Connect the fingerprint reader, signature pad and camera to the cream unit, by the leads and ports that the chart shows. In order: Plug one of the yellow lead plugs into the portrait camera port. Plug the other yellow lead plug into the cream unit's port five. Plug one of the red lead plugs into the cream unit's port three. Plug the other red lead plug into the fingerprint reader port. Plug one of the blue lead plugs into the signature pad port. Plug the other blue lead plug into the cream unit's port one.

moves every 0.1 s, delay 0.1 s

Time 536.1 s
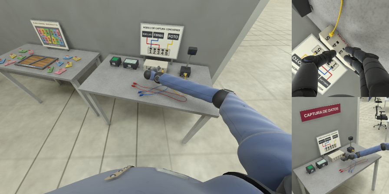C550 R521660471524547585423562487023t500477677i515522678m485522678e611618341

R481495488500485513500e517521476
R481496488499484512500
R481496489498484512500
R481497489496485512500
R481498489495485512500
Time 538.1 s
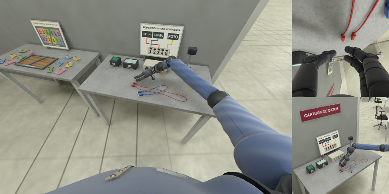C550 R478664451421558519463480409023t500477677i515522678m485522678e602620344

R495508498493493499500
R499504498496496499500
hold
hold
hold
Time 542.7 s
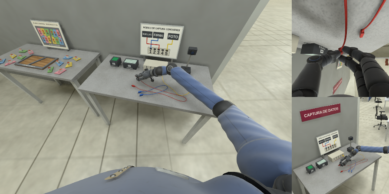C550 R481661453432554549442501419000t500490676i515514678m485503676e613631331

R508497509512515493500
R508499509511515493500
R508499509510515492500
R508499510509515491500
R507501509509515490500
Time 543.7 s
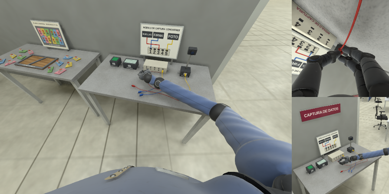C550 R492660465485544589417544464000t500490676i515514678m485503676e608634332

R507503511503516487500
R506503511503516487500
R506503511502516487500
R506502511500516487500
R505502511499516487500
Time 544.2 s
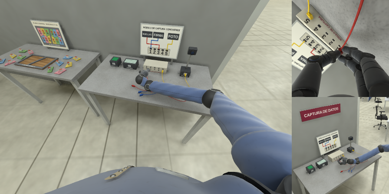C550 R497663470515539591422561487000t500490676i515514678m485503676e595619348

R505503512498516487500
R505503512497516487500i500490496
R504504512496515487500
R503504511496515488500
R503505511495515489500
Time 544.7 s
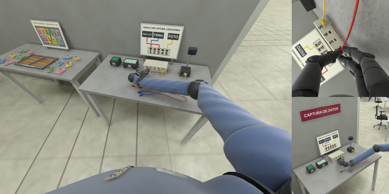C550 R502666477550534579438579506000t500490676i515514678m485503676e573612357

R502505510494515490500
R501504508495512492500
R500503504496508494500
R501500502498504497500
hold
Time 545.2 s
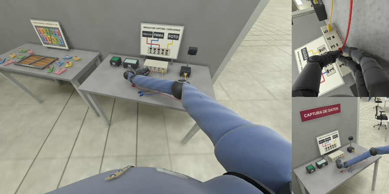C550 R504669481572530563453588511000t500490676i515514678m485503676e550613357

Rt500504499i500492497m500499500
Rt500501500i500494498m500502501
hold
Rt500502499
hold
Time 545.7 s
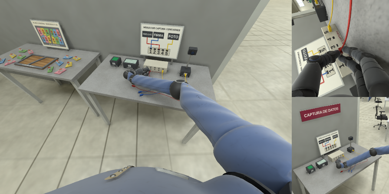C550 R504669482573530562454588511000t500488677i515514678m485504677e548613357

hold
R507497500500501499500
R515496501
R524496503500501498500
R528495503500502498500
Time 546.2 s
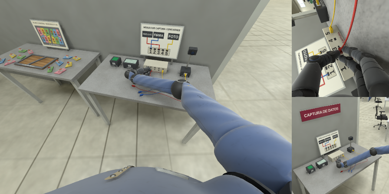C550 R509669482573530561455589511000t500488677i515513678m485505677e551612357

R524496502
R514497501500501499500
R505498500
hold
hold
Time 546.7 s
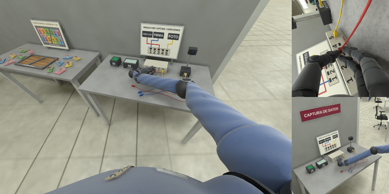C550 R518668483575528559457590512000t500488677i515513678m485505677e557611358

hold
R500498499
hold
hold
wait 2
R498500499
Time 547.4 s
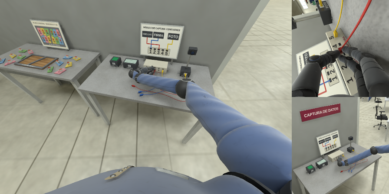C550 R518668483575528559457590512000t500488677i515513678m485505677e557611358

R497503500500499500500
R496504501
R497503501500499500500
R497502502
R499501502500499500500
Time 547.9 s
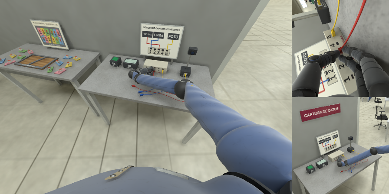C550 R516670484575528560457590511000t500488677i515513678m485505677e555612357

R499500503
R501499503
R500498503
R500498502499500500500
R501499503498500501500t500503499
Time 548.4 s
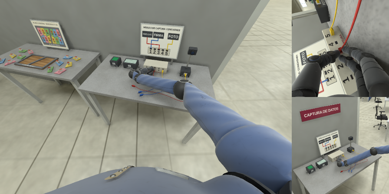C550 R517671486574529561457590511000t500488676i515513678m485505677e554613357

R502500503497499501500t500504498m500499499
R502499505497499500500t500505498i500493497m500498499
R503499506t500506498m500497499
R504498507t500507498i500491497m500497499
R503498505t500508497i500490496m500497499
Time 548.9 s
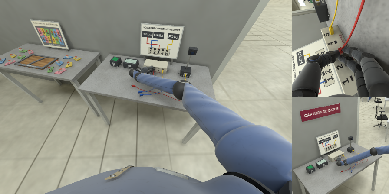C550 R517671488574532560456590507000t500488676i515514678m485504676e553613357

R502498503
hold
hold
R501498500
R500498496
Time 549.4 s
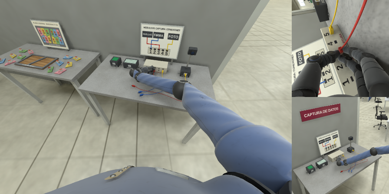C550 R518671489574532560456590507000t500489676i515514678m485503676e553613357

R499498493
R498499490
R498498490
R497497492t500505499i500493498m500501500
R497497495t500502499i500495498m500502500
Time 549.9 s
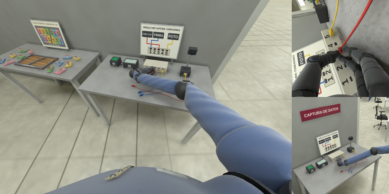C550 R517671486574532560456590507000t500489676i515514677m485503676e556613357

hold
R499499499500501500500
Rt500504499m500500501
hold
hold
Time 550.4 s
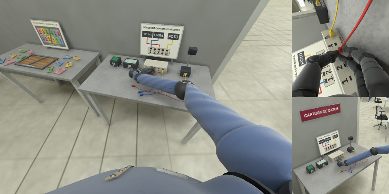C550 R517671485574532559456590507000t500488677i515513677m485504676e556614357

hold
hold
R499496498502499503500
R498494496505499506500
R497493495509498510500
R496492494511498513500
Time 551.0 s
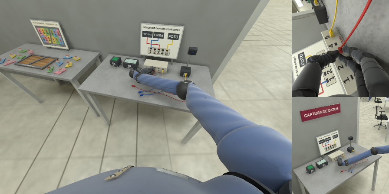C550 R517670484572533561452587509000t500488677i515513677m485504677e559614357

R497491493511498515500t500504498i500495499
R496490492511498516500t500505497m500499499
R496491492511498516500t500506497i500494498m500498499
R497492492511499516500t500507497i500492497
R498493491510499517500t500508497m500498499
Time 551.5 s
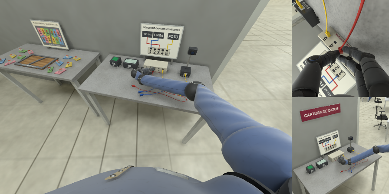C550 R515666481559538571429567523000t500488676i515514678m485504677e573615355

R497494491509499517500i500491497m500497499
R499495491508499517500e516519486
R499498490508499517500t500508497
R501502490507500518500i500490497
R501504492507500518500
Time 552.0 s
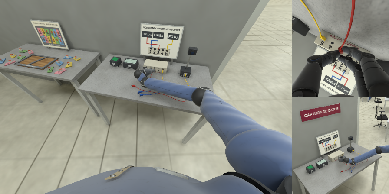C550 R514665477545544578412537530000t500489677i515514678m485503676e584622349

R502506493506500518500
R502507494505500518500
R502508495505500519500
R502509496504501519500
R502510497503501519500
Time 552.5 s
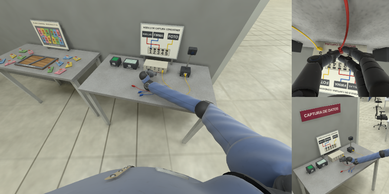C550 R514668474529549582405501533000t500489677i515513678m485503676e589639335

R500509497503501519500
R501510497502501519500
R500509498502501518500
R500508499501501514500
R499506499500501510500t500507497i500493497
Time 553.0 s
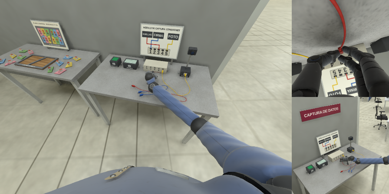C550 R515674474513554583412467535000t500489677i515513678m485503676e583659317

R500506499500501505500t500502499i500497499m500499500
R500506498t500499500i500501500m500501500
R499502499t500498500i500502500m500502500
Rt500497500i500503500m500504500
Rt500496500i500504500m500505500
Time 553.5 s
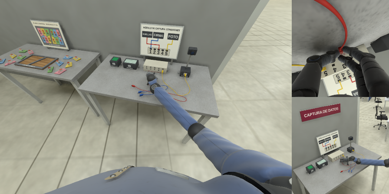C550 R516678474509555583416459536000t500487677i515515678m485503676e580664312

R499497499t500490500i500510500m500515501
Ri500507500m500514502
R499497499500499500500t500492500i500502500m500512502
R499495499499497499500t500495500m500506501
R499492499499494498500t500496500
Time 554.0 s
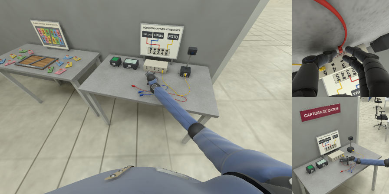C550 R516677474508555583416459535021t500478677i515523678m485519678e580664312

R499489498498491497500t500499500
R499487497498489497500t500501500
R499487497498489497500t500502500
R498488497497489497500t500502500
R498490498498491497500
